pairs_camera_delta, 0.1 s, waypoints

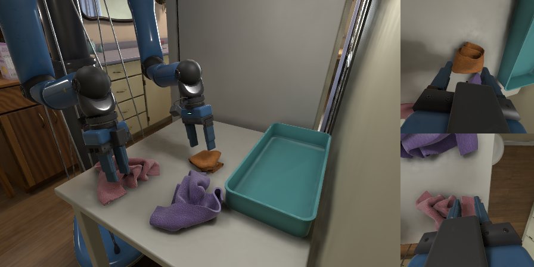R -207 99 558, 15 95 29, -37 32 -87, 33. L 6 33 708, 18 95 27, 67 8 -73, 70. Base. Camera 1218, 0 -89 -45

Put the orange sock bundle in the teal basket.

R: position x=-1 y=-1 z=+0 rotation rx=+0.0 ry=+0.5 rz=+0.0 grip=+1 | L: position x=+0 y=+4 z=+2 rotation rx=+0.2 ry=-0.3 rz=+0.1 | base forward=+0 left=+0 turn_left=+0.0
